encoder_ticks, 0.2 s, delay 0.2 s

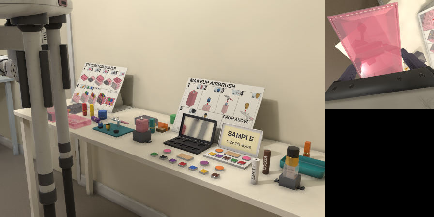R joints -43 86 84 45 83 84 154, 915 182 928, 11 -24 -96, 39 -88 27, 108. Torso joints 681. Base. Camera -1147 -452 1364, 96 -8 -27, -8 -100 1
1564,3024,3002,2564,2996,3008,3800,108,681,0,0,2048

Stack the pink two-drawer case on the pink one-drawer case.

1427,3035,2996,2904,3020,2998,3517,98,680,0,0,2048
